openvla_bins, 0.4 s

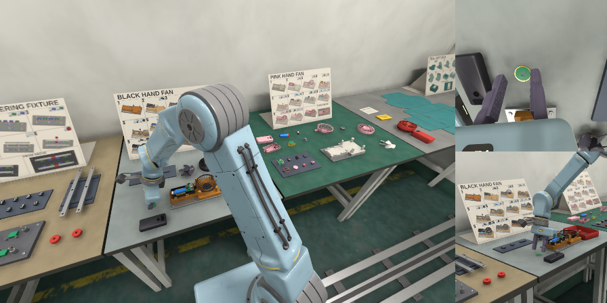R -287 167 646, -31 80 52, -41 -60 68, 35. Base. Camera 584, 0 -75 -66

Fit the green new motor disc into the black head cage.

128 138 136 128 128 128 124 128 128 128
